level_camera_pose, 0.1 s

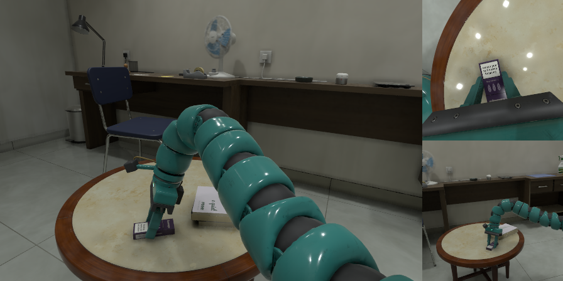R -134 375 493, -31 95 -9, -24 1 97, 40. Camera 852, 1 30 95, 100 -3 0
R467594373469595491476501597040

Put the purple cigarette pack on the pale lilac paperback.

R467591374469595491476501597033
